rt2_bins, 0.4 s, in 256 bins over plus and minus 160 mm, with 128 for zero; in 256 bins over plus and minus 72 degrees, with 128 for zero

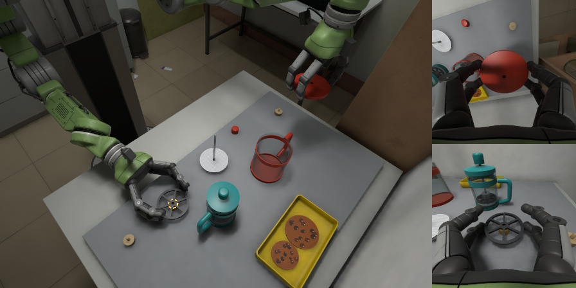R 601 -157 52, 96 17 -24, 17 -99 0, 65, tips 18 -43 147, 18 38 147, -18 44 147, -18 -45 147. L 673 232 214, 0 0 -100, 26 97 0, 74, tips 18 46 147, 18 -44 147, -18 -46 146, -18 45 147. Base. Camera 825 -265 600, -39 44 -81, 71 70 4

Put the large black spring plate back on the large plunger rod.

0 128 128 131 128 128 128 115 128 128 128 128 130 128 128 129 128 128 126 128 128 128 128 128 128 128 136 128 128 128 128 128 128 128 128 128 128 128 128 128 128 128
